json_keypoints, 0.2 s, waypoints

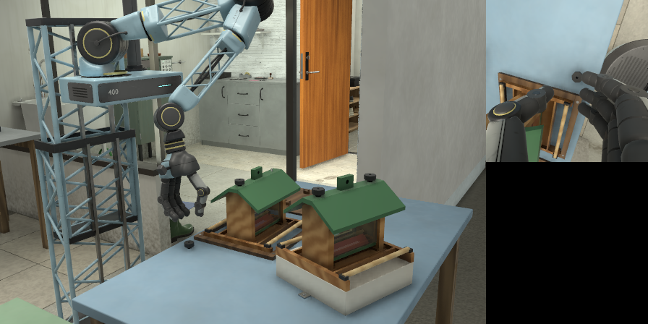R 446 -17 109, 25 -1 -97, -94 -25 -24, 43, tips 0 -34 176, 30 32 178, 0 32 178, -30 32 178. Base. Camera 1483 -933 609, -65 72 -25, 75 66 -3
{"arm": {"points": [416.2, -15.0, 225.6, 475.5, -8.5, 116.9, 416.5, -24.6, 101.9], "thumb": [0.0, -34.3, 175.6], "index": [30.3, 31.7, 177.9], "middle": [0.0, 32.0, 178.0], "ring": [-30.3, 31.6, 177.9]}, "base": [0.0, 0.0, 0.000]}

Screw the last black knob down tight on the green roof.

{"arm": {"points": [417.8, -18.7, 198.6, 469.4, -4.5, 86.6, 415.5, -35.8, 75.7], "thumb": [0.0, -34.4, 176.4], "index": [30.3, 32.0, 178.0], "middle": [0.0, 32.8, 178.0], "ring": [-30.3, 31.1, 178.0]}, "base": [0.1, 0.0, 0.000]}
